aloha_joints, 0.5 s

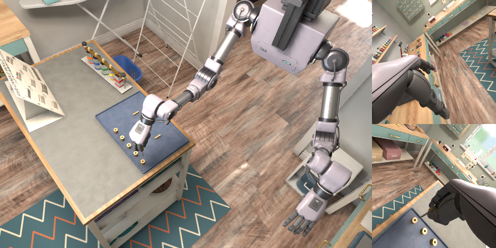R joints 44 -2 59 1 -66 -5, 714 -243 177, 0 0 -100, 100 10 0, 7, tips 15 35 124, 21 58 125, 5 58 125, -12 42 56, -28 40 51. L joints 32 28 98 28 -92 4, 592 425 292, 0 0 -100, -100 0 0, 96, tips 15 12 123, 26 -105 124, 5 -106 125, -16 -106 122, -40 -102 103. Torso joints 784. Base. Camera 1149 232 1292, -49 -30 -82, -62 78 9
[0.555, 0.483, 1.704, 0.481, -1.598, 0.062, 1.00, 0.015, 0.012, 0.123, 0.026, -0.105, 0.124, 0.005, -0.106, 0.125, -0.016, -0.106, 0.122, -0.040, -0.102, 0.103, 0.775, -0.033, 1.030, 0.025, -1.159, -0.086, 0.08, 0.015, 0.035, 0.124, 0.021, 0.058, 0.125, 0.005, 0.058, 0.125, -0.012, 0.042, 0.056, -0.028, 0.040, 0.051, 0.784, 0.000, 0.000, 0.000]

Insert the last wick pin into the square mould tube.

[0.556, 0.483, 1.704, 0.481, -1.598, 0.062, 1.00, 0.015, 0.012, 0.123, 0.026, -0.105, 0.124, 0.005, -0.106, 0.125, -0.016, -0.106, 0.122, -0.040, -0.102, 0.103, 0.749, 0.086, 1.307, 0.138, -1.413, -0.089, 0.00, 0.017, 0.052, 0.118, 0.020, 0.049, 0.122, 0.005, 0.050, 0.121, -0.012, 0.042, 0.056, -0.027, 0.039, 0.051, 0.784, 0.000, 0.000, 0.000]
